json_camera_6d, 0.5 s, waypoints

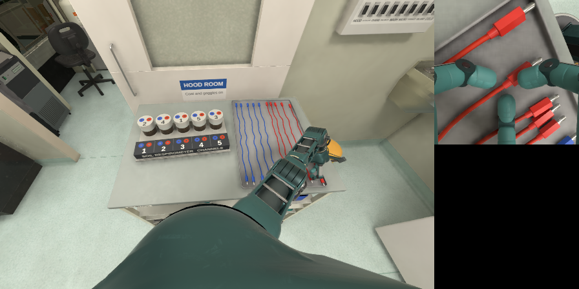R 434 142 763, 1 84 54, -85 29 -43, 24, tips 0 -20 136, 18 10 135, -18 10 136. Base. Head -8 54. Camera 1571, 0 -58 -81
{"arm": {"position": [0.434, 0.142, 0.763], "rotation": [0.520, 0.451, -0.725, -0.854, 0.289, -0.432], "gripper": 0.024, "thumb": [0.000, -0.020, 0.136], "index": [0.018, 0.010, 0.135], "middle": [-0.018, 0.010, 0.136]}, "base": [0.000, 0.000, 0.000], "head": [-0.144, 0.950]}

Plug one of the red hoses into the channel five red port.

{"arm": {"position": [0.433, 0.148, 0.772], "rotation": [0.520, 0.454, -0.724, -0.854, 0.286, -0.435], "gripper": 0.011, "thumb": [0.000, -0.012, 0.136], "index": [0.015, 0.008, 0.136], "middle": [-0.010, 0.006, 0.136]}, "base": [0.000, 0.000, 0.000], "head": [-0.144, 0.950]}
